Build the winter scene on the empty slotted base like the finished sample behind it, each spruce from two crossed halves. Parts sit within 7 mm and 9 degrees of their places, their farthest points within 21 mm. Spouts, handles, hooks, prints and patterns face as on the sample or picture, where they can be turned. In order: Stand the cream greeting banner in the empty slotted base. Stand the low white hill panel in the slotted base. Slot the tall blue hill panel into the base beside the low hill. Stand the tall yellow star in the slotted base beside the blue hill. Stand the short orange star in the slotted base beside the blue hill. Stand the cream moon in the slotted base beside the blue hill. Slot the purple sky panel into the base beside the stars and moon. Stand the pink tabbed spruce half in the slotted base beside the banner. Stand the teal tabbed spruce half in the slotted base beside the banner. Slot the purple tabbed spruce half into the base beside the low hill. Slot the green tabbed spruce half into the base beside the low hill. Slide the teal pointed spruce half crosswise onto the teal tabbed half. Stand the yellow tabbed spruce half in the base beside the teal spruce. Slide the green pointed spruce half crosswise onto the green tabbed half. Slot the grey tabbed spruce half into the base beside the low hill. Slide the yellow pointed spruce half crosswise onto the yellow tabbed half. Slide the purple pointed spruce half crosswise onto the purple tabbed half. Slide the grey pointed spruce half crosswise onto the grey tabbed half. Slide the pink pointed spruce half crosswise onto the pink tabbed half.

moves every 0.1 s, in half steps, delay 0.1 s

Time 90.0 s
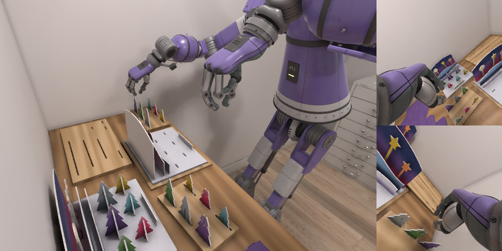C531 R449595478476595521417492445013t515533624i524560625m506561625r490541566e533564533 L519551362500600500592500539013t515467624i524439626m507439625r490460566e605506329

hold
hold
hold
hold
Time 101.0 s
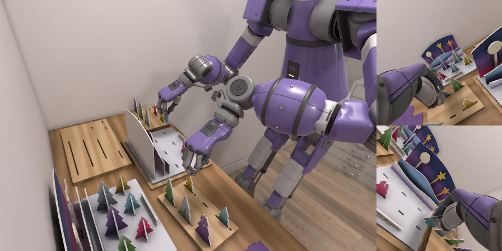C531 R485606445476595521417491445000t515539624i524552625m507553625r490542557e550585512 L510599359493600495579508561013t515468624i524439625m507439625r490460566e598548337

R533536441 L515502402e547468476
R522538459498500501500 L514506411e540472480
R512536479 L512514429e529482489
R505528494 L508518447
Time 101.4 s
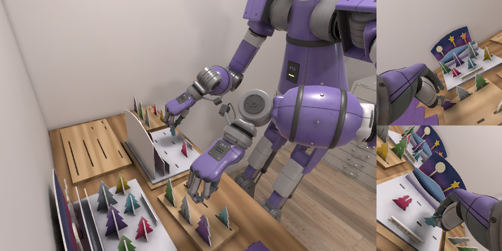C531 R490613436475595521417490445000t516539624i524552625m507553625r490542556e554588505 L513600340494600495578508562013t515468624i524439625m507439625r490460566e607542333

R500514500 L503520470498500501500
L502520489
L500514497
hold
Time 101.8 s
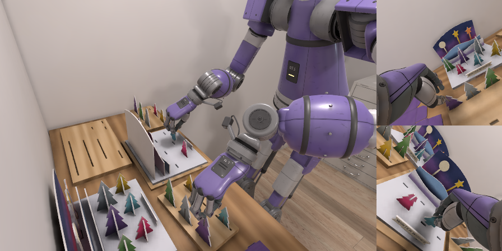C531 R490615436475595521417490445000t516539624i524552625m507553625r490542556e554588505 L513604336493600495578509562013t515468624i524439625m507439625r490460566e608543334

hold
hold
R499506498500500497500 L501518502500498500500
R498512497501500494500 L502536503
R498516497 L501552502
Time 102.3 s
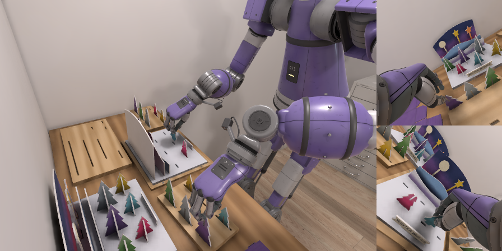C531 R490616435477595521417491445000t516539624i524552625m507553625r490542556e554588505 L514606336493600494578509562013t515468624i524439625m507439625r490460566e608545334

R499516498 L500554500
R500518500 L501546502
R500518500 L498530501
R500520500 L500516500
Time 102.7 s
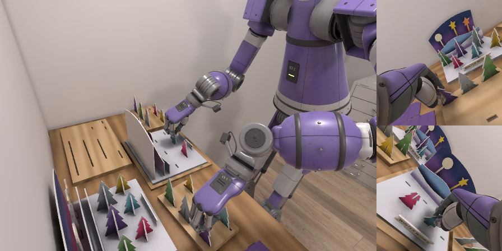C531 R490619435478595521417492445000t516539624i524552625m507553625r490542556e555588504 L514616336493600495578508562013t515468624i524439625m507439625r490460566e607549336

R501520502
R501514502
hold
hold
